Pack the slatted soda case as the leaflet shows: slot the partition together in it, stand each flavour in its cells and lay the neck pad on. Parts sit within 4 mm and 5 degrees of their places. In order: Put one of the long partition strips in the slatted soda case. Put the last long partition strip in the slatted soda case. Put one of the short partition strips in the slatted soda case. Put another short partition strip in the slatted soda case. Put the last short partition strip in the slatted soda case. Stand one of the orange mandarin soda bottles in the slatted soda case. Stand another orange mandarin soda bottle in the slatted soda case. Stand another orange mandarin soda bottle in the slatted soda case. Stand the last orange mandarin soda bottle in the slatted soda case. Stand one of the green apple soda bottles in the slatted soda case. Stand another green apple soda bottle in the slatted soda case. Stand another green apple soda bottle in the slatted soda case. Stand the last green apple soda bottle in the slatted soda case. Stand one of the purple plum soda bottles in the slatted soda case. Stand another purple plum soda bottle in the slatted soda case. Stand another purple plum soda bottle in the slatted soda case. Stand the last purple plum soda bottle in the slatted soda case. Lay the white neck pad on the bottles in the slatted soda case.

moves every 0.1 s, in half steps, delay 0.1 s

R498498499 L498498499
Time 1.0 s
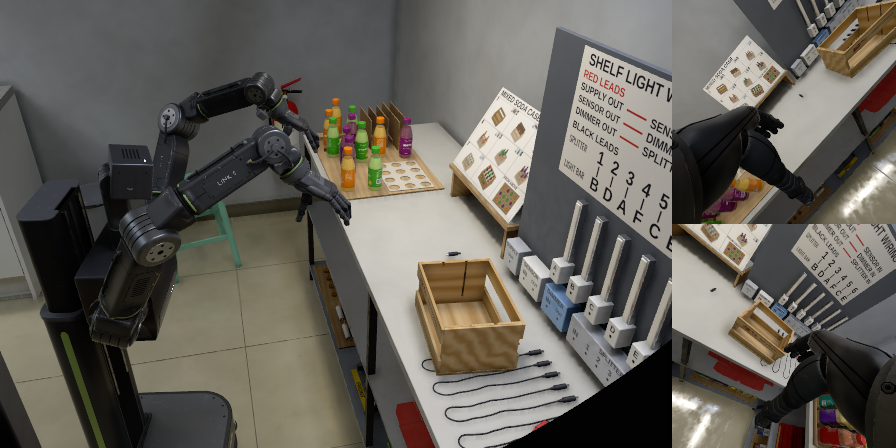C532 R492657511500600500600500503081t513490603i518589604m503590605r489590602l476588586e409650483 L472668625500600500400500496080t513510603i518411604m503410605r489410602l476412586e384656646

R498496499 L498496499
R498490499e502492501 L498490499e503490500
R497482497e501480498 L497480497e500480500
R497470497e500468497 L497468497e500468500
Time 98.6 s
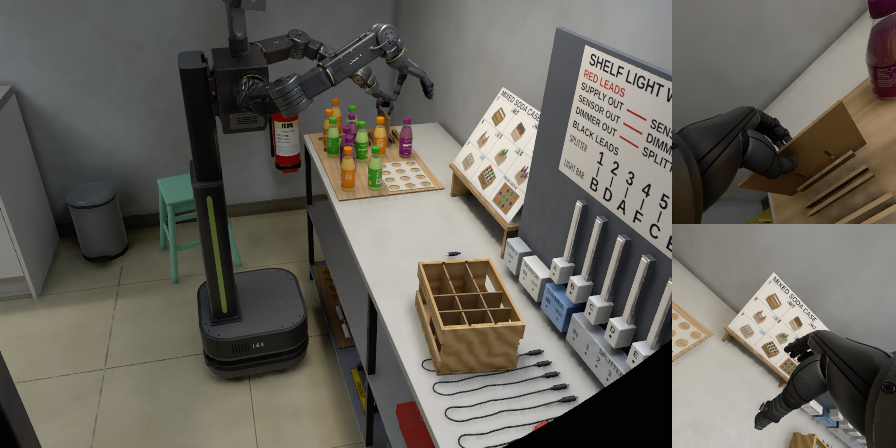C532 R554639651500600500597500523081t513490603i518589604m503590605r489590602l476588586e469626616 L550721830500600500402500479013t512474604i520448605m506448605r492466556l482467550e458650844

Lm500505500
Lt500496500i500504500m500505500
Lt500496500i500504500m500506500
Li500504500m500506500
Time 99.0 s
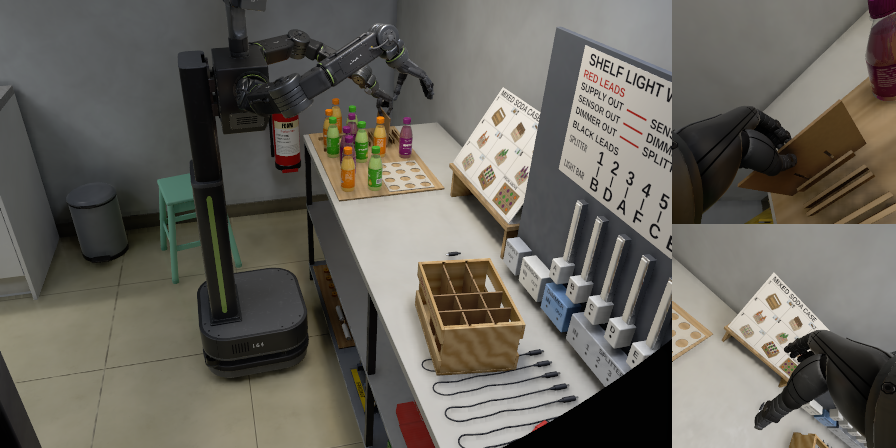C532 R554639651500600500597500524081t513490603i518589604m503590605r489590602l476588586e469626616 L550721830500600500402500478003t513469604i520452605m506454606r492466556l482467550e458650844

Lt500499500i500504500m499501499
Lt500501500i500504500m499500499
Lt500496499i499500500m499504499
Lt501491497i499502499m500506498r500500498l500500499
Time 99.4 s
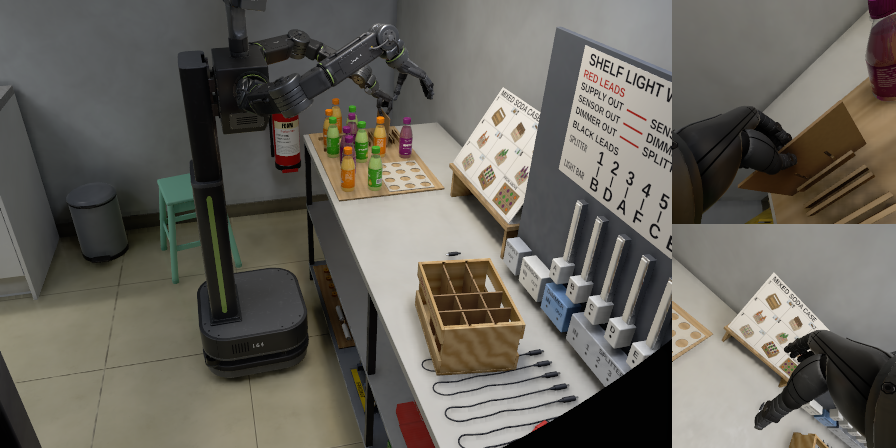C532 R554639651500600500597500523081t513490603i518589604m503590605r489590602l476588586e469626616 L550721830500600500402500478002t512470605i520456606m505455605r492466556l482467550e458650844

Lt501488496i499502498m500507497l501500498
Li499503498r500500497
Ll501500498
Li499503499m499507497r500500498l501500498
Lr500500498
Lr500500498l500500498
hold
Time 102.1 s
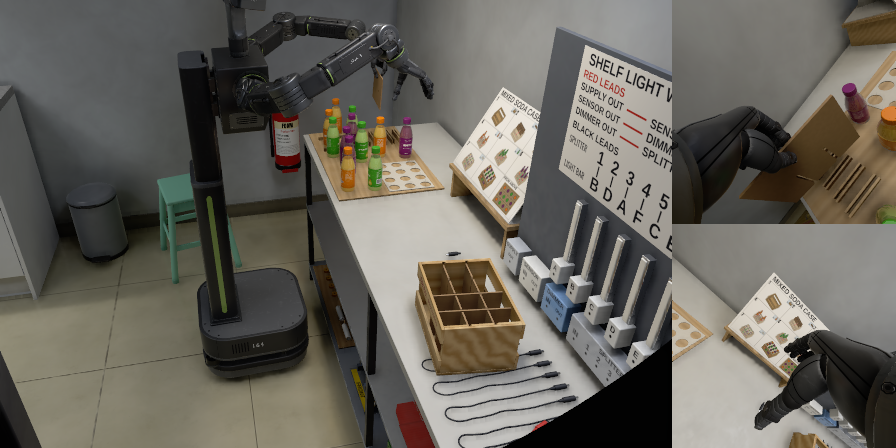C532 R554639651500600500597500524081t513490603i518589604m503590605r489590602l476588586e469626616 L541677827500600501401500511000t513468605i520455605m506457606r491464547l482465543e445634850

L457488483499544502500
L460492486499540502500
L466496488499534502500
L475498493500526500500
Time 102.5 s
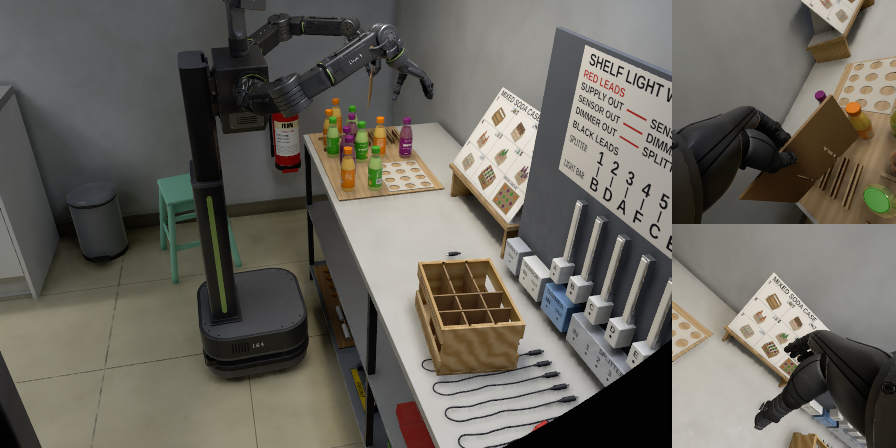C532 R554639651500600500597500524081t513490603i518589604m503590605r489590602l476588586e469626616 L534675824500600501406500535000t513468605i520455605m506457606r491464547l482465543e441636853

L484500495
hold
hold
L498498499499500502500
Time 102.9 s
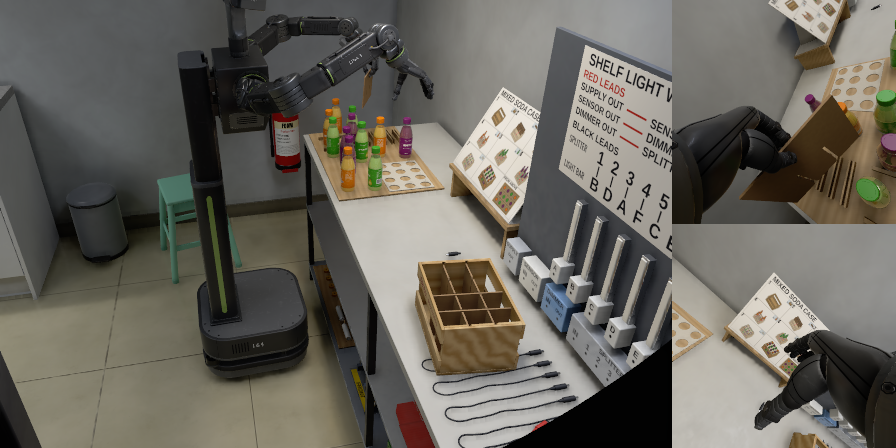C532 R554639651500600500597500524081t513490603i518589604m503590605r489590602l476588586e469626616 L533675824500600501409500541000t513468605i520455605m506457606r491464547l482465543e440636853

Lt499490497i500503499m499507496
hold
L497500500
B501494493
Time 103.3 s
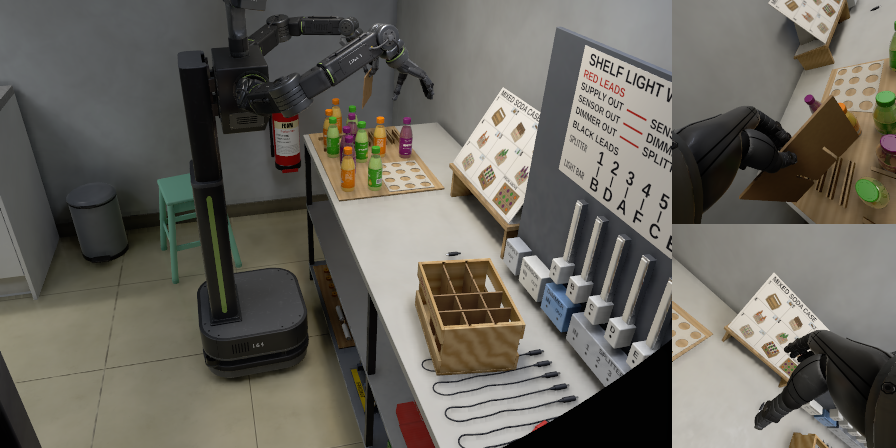C532 R554639651500600500597500524081t513490603i518589604m503590605r489590602l476588586e469626616 L533675823500600500409500541000t513469605i520455605m507458606r491464547l482465543e440636853

B502484480
B503472465
B504462452
B504453441
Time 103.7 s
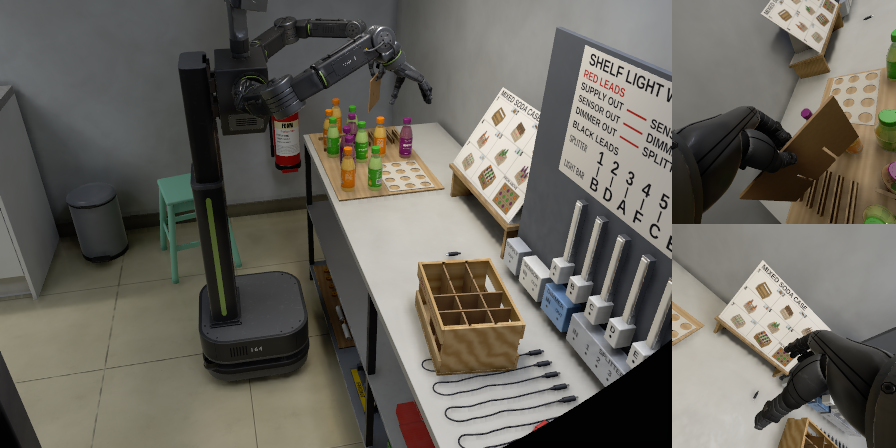C532 R550638630500600500599500515081t513490603i518589604m503590605r489590602l476588586e462626601 L544675803500600500413500549000t513469605i521455605m507458606r491464547l482465543e455636840

B504446432
B504441427
B504439424
B504439424
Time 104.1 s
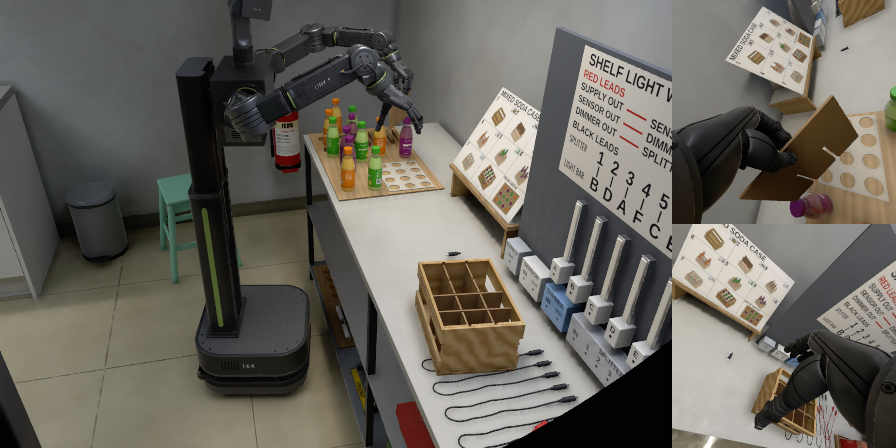C532 R533639578500600500600500494081t513490603i518589604m503590605r489590602l476588586e441626569 L563675749500600500425500566000t513469605i521455605m507458606r491464547l482465543e483636805

B504442427
B504447434
L498498506498500499500 B504454443
B504463454
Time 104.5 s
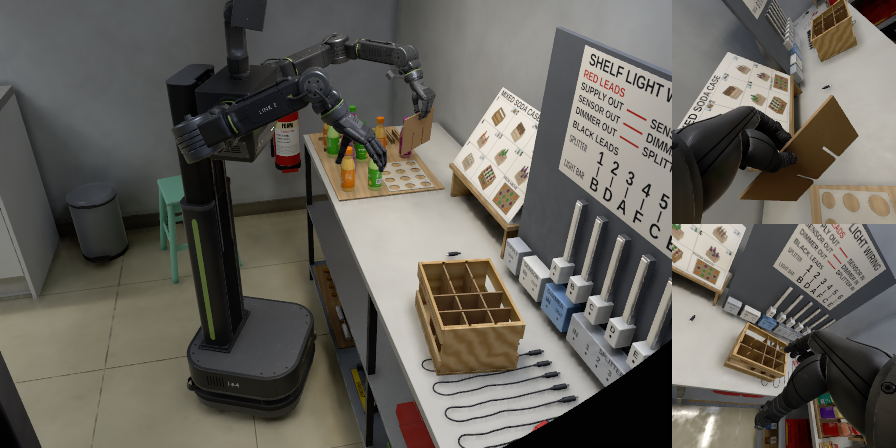C532 R507639533500600501597500475081t513490603i518589604m503590605r489590602l476588586e416626544 L570675695500600501439499579000t513469605i521455605m507458606r491464547l482465543e503636766

B503474467
B501486482
B502494491
B508493487
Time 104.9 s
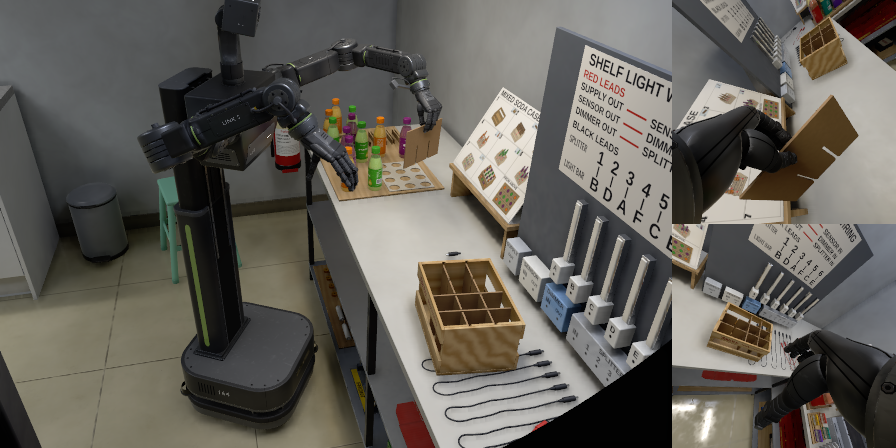C532 R496639521500600500595500468081t513490603i518589604m503590605r489590602l476588586e407626537 L570675678500600500444500583000t513469605i521455605m507458606r491464547l482465543e508637753

B516485473
B524476459
B531468446
B537461436
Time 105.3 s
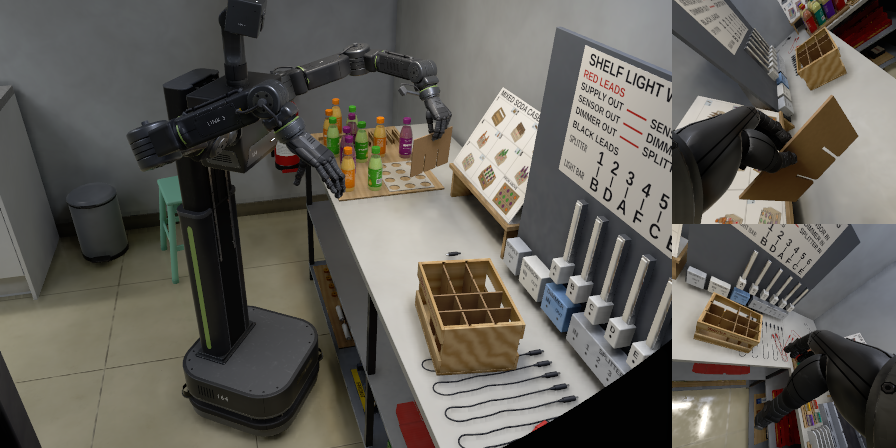C532 R486638502500600500591500458081t513490603i518589604m503590605r489590602l476588586e399626527 L577675650500600499454500589000t513469605i521455605m507458606r491464547l482465543e523637730

B541457429
B542455425
B542454424
B541456426
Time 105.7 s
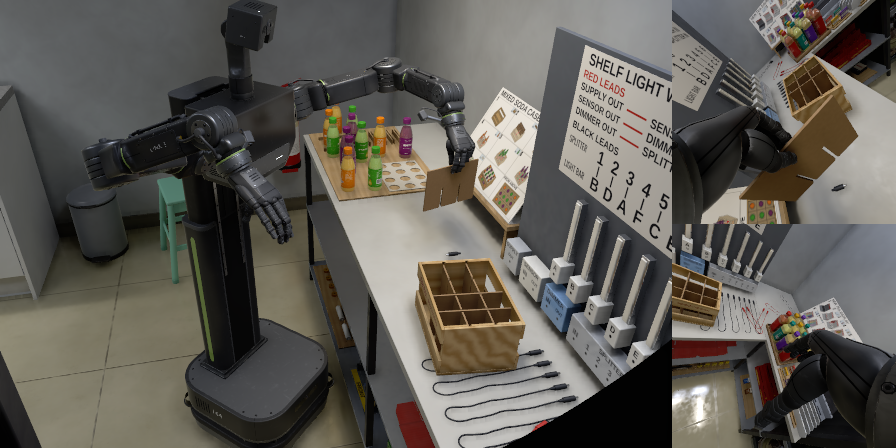C532 R460639466500600500580500440081t513490603i518589604m503590605r489590602l476588586e379626509 L580675592500600500474500596000t513469605i521455605m507458606r491464547l482465543e544637682

B539459431
L496498502 B534464439
B529470450
B521478463
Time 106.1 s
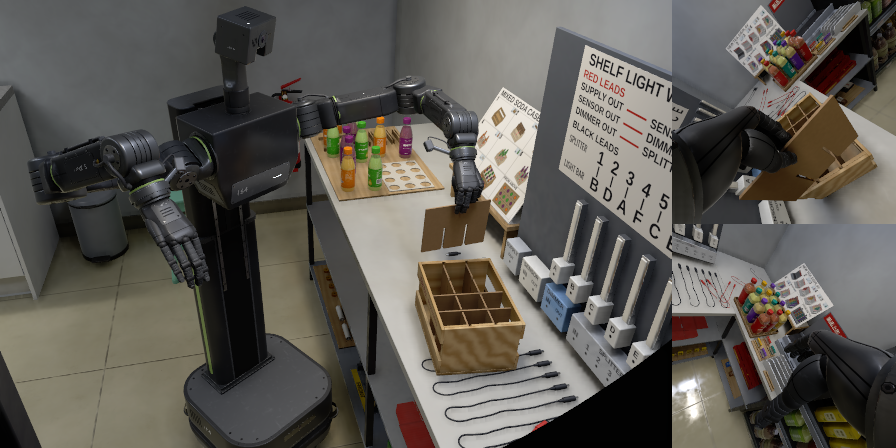C532 R431639440500600501568500426081t513490603i518589604m503590605r489590602l476588586e360626499 L572675542500600500491500600000t513469605i521455605m507458606r491464547l482465543e553637639

B513487478
hold
hold
hold
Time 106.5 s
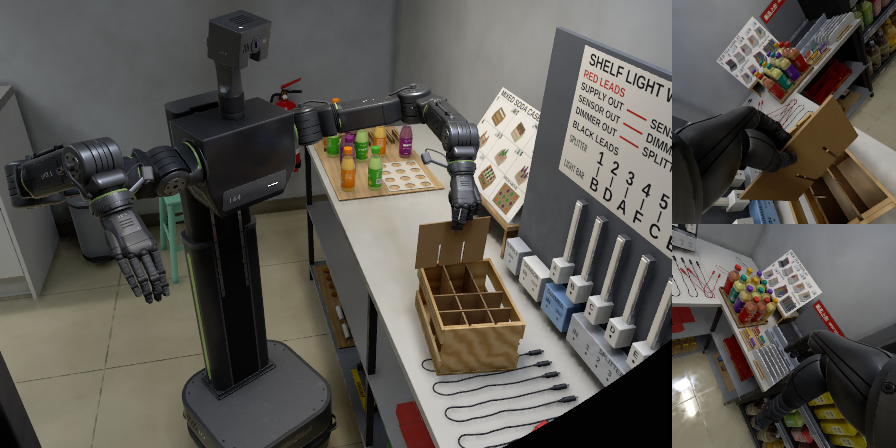C532 R424639437500600500565500424081t513490603i518589604m503590605r489590602l476588586e355626497 L569675533500600500495500600000t513469605i521455605m507458606r491464547l482465543e554637630

hold
hold
hold
hold
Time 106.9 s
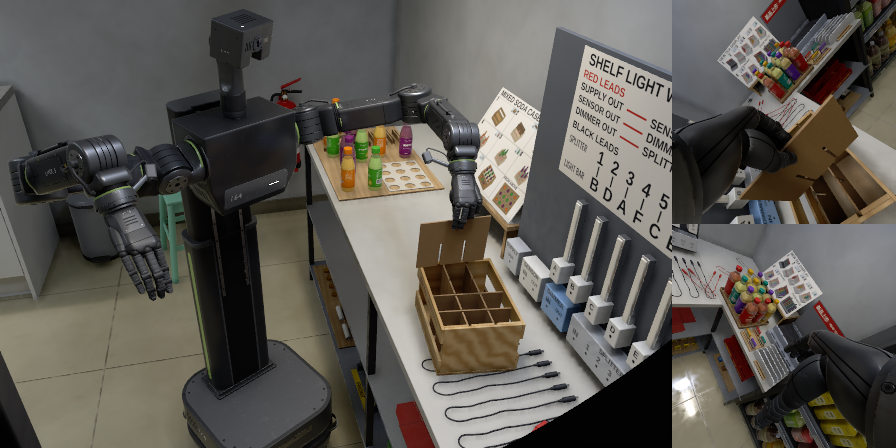C532 R425639436500600500565500424081t513490603i518589604m503590605r489590602l476588586e356626497 L569675533500600500495500600000t513469605i521455605m507458606r491464547l482465543e554637629

hold
hold
hold
hold
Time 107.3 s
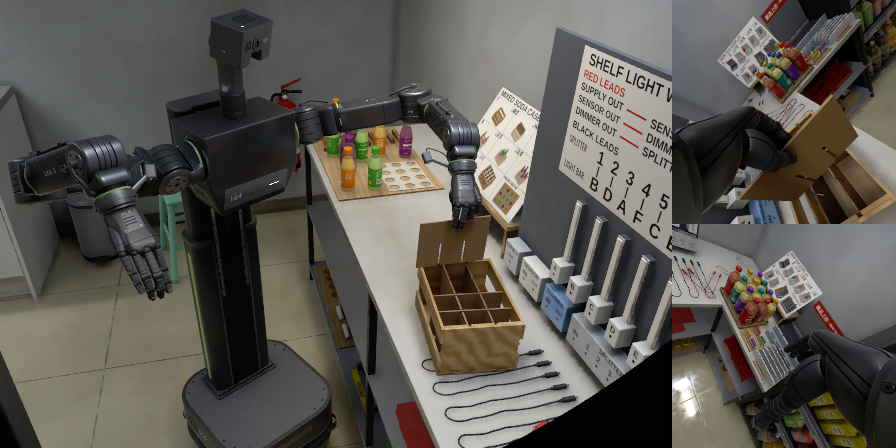C532 R425639437500600500565500424081t513490603i518589604m503590605r489590602l476588586e356626496 L569675533500600500495500600000t513469605i521455605m507458606r491464547l482465543e554637629

hold
hold
hold
L514510511499508494500
L528524520498516490500
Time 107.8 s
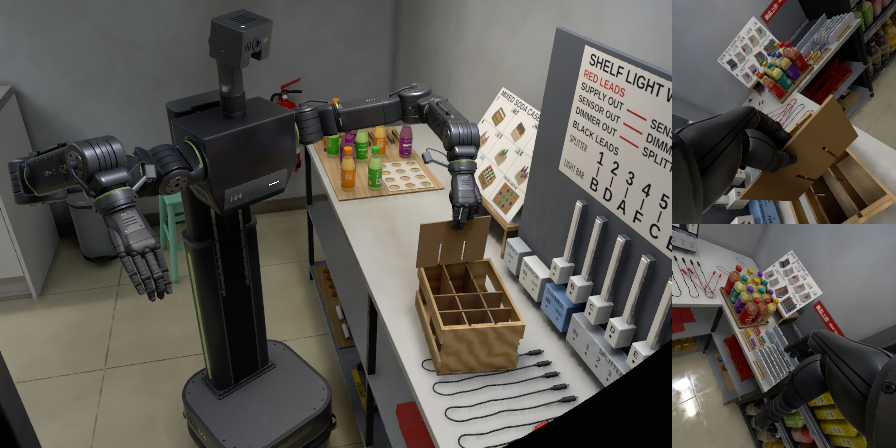C532 R425639437500600500565500424081t513490603i518589604m503590605r489590602l476588586e356626496 L569675533500600500495500600000t513469605i521455605m507458606r491464547l482465543e554637629

L535540523496522486500
L532550523497520488500
L520548516498512490500
L508540509
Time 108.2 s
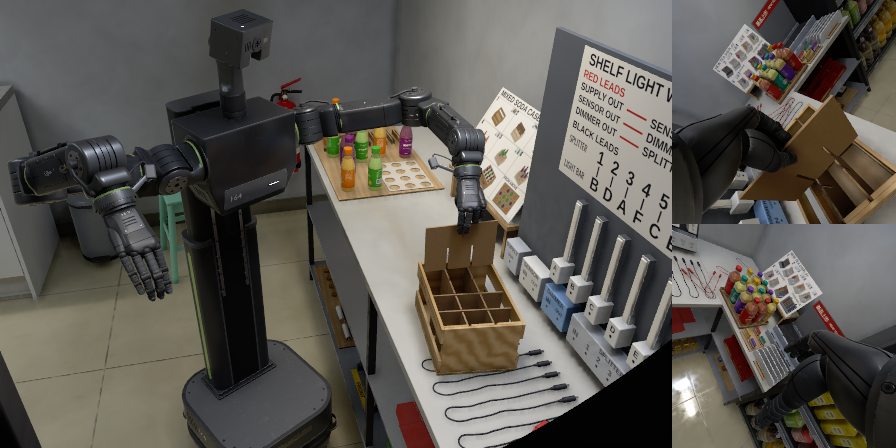C532 R425639437500600500565500424081t513490603i518589604m503590605r489590602l476588586e356626496 L575682536507600498507502600000t513469605i521455605m507458606r491464547l482465543e554641632

L500528503498502499500
L496520502
L500520503499500504500
L506520502499500507500
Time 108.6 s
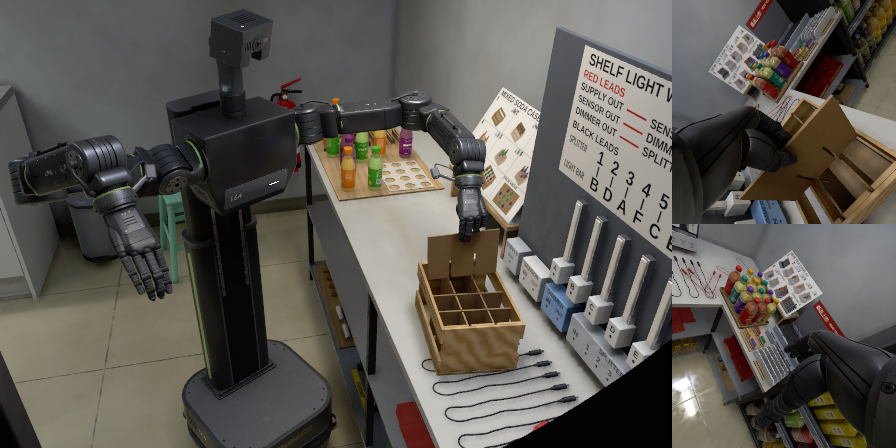C532 R425639437500600500565500424081t513490603i518589604m503590605r489590602l476588586e356626496 L575687537508600497508502600000t513469605i521455605m507458606r491464547l482465543e555643632

L510522503500500510500
L510522503500500510500
L507516503499500507500
hold
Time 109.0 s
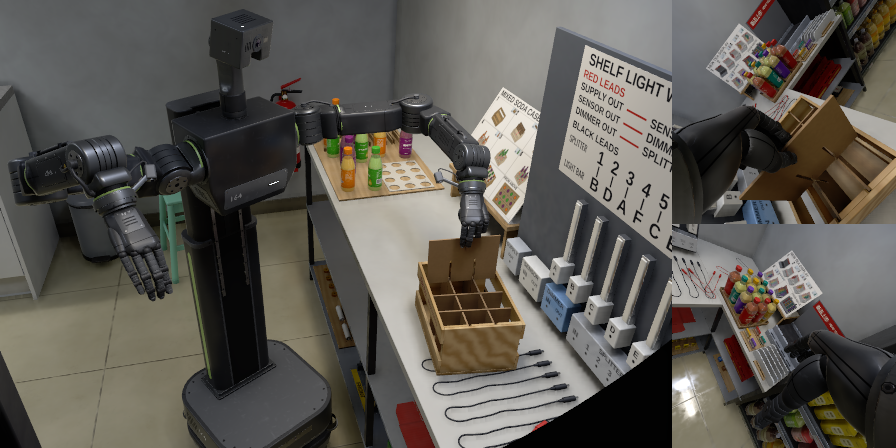C532 R425639437500600500565500424081t513490603i518589604m503590605r489590602l476588586e356626496 L577691537502600497508503600000t513469605i521455605m507458606r491464547l482465543e555645631

hold
hold
hold
L499518502
L500540500502500501500
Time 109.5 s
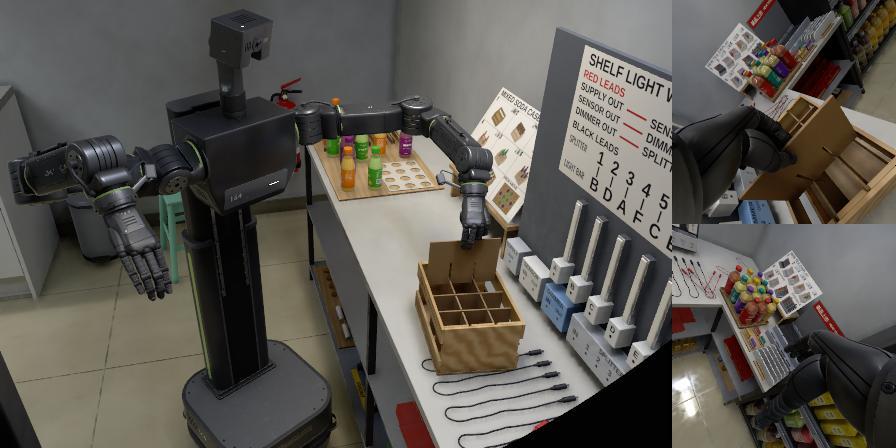C532 R425639437500600500565500424081t513490603i518589604m503590605r489590602l476588586e356626496 L577692537501600497508503600000t513469605i521455605m507458606r491464547l482465543e555646631

L500558500e500516490
L499564502e502518488
L499566502e502518488
L497568503
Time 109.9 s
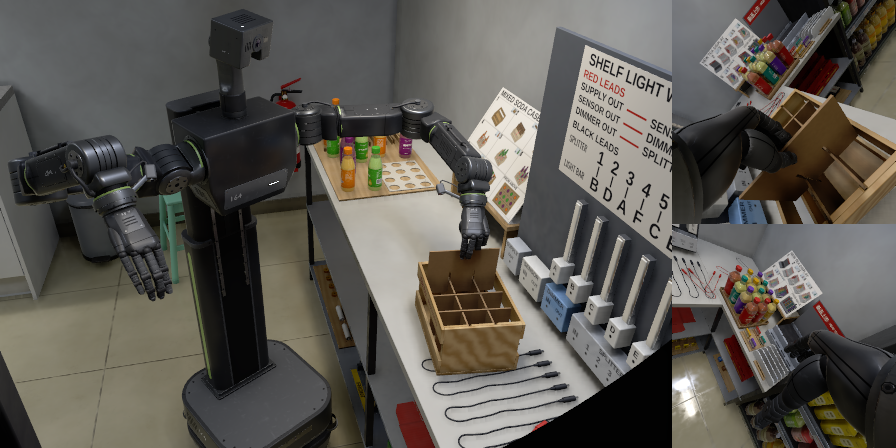C532 R425639437500600500565500424081t513490603i518589604m503590605r489590602l476588586e356626496 L577702537501600498508502600000t513469605i521455605m507458606r491464547l482465543e555649630

L497574503
L497578503
L499572502
L499558502
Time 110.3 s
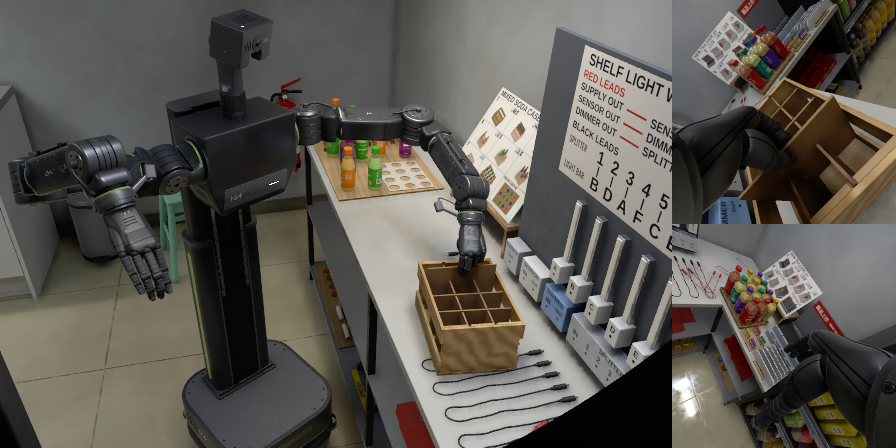C532 R425639437500600500565500424081t513490603i518589604m503590605r489590602l476588586e356626496 L577715537501600498508502600000t513469605i521455605m507458606r491464547l482465543e555654628

L499536502
hold
hold
hold
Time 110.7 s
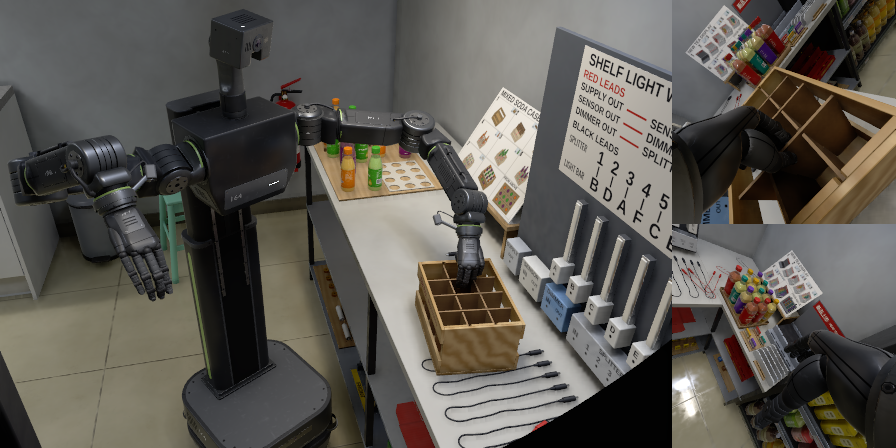C532 R425639437500600500565500424081t513490603i518589604m503590605r489590602l476588586e356626496 L577721537501600497508503600000t513469605i521455605m507458606r491464547l482465543e555656627

Lt500494498i500501499m499503498
Lt501500500i500501500m500501500
L499496502t500501500i500499500m500499500
L499490504t500502500i500498500m500498500
L499466507t499502500i500497500m500498500
L503438515t500503500i500497500m500497500
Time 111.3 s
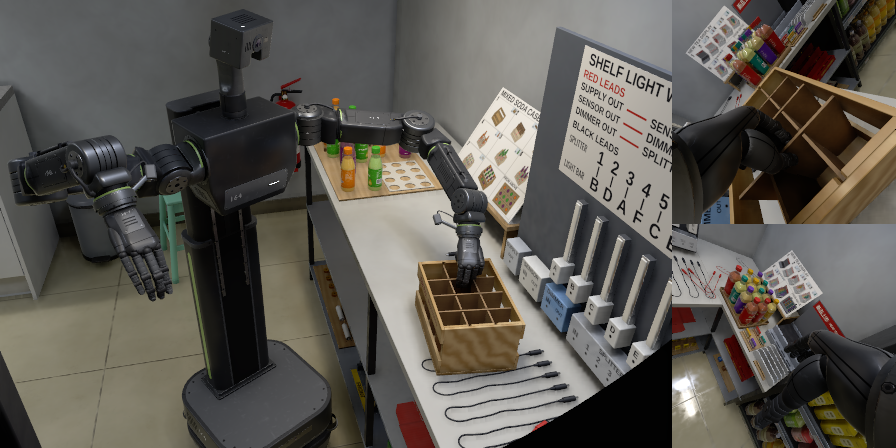C532 R425639437500600500565500424081t513490603i518589604m503590605r489590602l476588586e356626496 L577719537501600497508502600004t514471605i521453605m507455606r491464547l482465543e555656628

L509412533502496501500t499507499i500492500m500489499r500500501l500500502e500460536
L517404555503494500500t500511499i500487500m500485499r501503503l500501503e496460550
L526416583504490501500t499515499i499483500m499481499r500502505l501503504e490468569
L532436600504488501500t500516500i499482500m499482500r500501503l501502504e485478580
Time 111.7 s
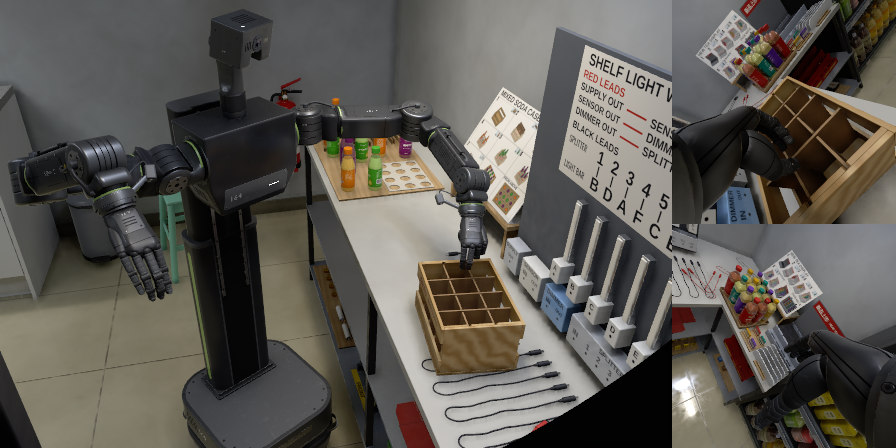C532 R425639437500600500565500424081t513490603i518589604m503590605r489590602l476588586e356626497 L580704545501600498505501600028t513481604i521440605m507441605r492466550l482466546e554649636

L532462600503488503500t500511500i499489500r500500502l500500503
L528480587503490503500t500506500r500500502l500500502
L517492555i500499500
Lr500500502l500500501
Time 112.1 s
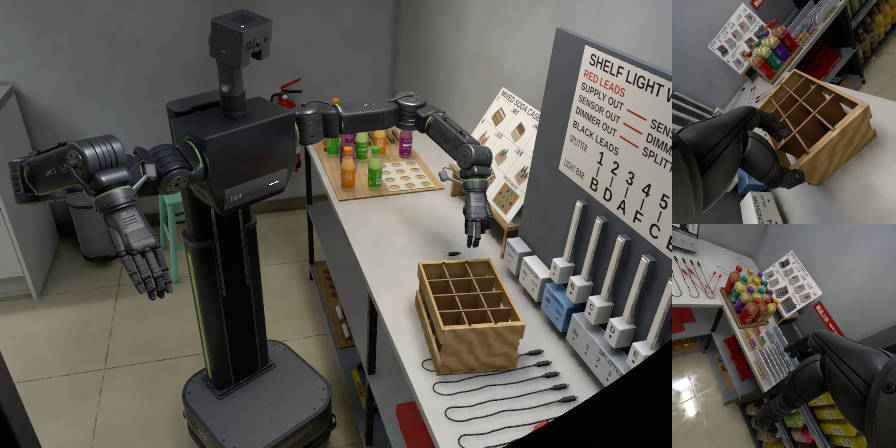C532 R425639437500600500565500424081t513490603i518589604m503590605r489590602l476588586e356626496 L585699560500600500499500600050t513492604i520430605m506429605r492466553l482467549e552648648

L501498508r500500502l500500501
hold
hold
Lr500500501
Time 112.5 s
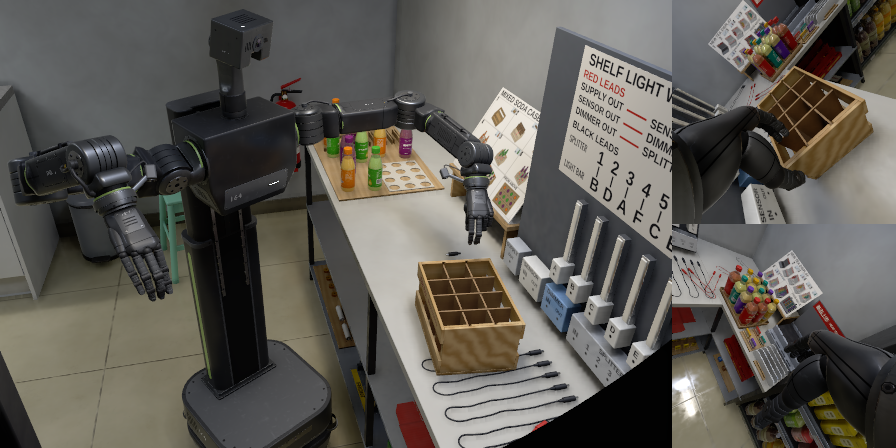C532 R425639437500600500565500424081t513490603i518589604m503590605r489590602l476588586e356626496 L585699560500600500499500600050t513492604i520430605m506429605r492466555l482467550e552648648

B498502505
B493505513
B488509522
B483513531
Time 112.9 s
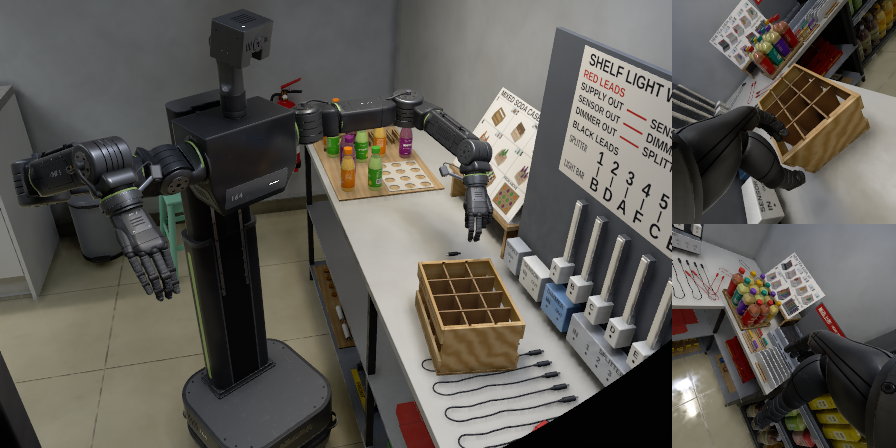C532 R430639439500600501567500426081t513490603i518589604m503590605r489590602l476588586e359626497 L586699568500600501495499600050t513492604i520430605m506429605r492466555l482467550e550648656

B479517540
B474521548
B470523555
B466526562
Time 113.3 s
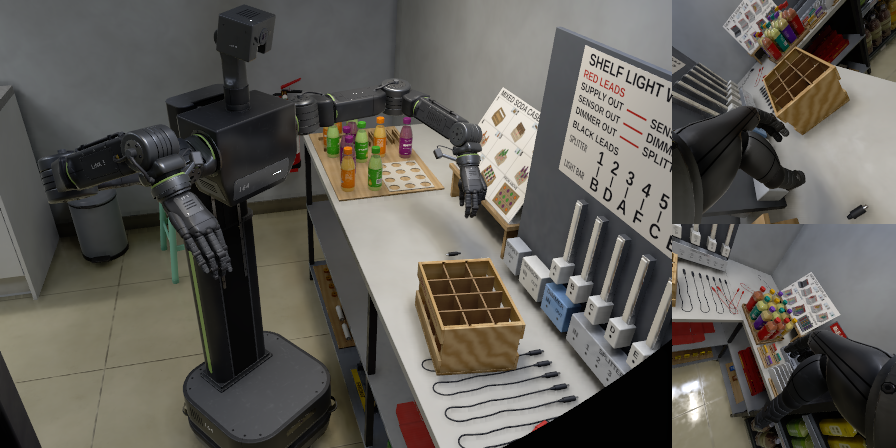C532 R451639455500600500577500436081t513490603i518589604m503590605r489590602l476588586e373626502 L589699604500600501482499598050t513492604i520430605m506429605r492466555l482467550e541648685

B462528569
B459530574
B457531579
B455532582
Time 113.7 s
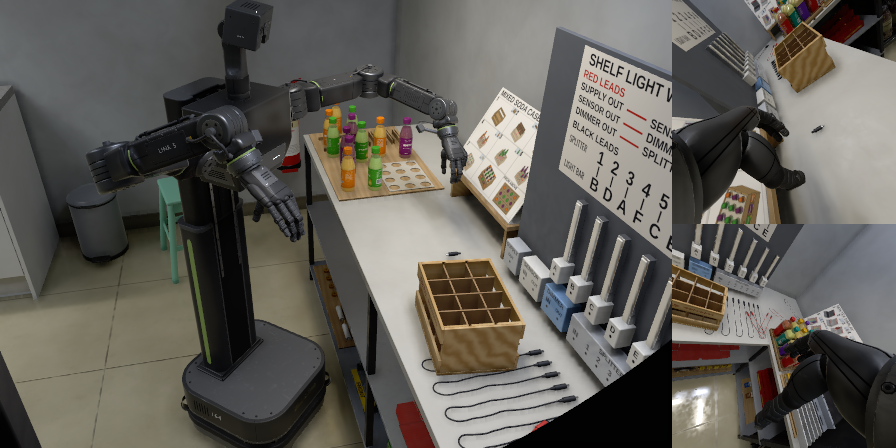C532 R480639484500600500588500453081t513490603i518589604m503590605r489590602l476588586e393626514 L582699659500600500462499592050t513492604i520430605m506429605r492466555l482467550e518648728

B454533584
B453534585
B453534585
B453533584
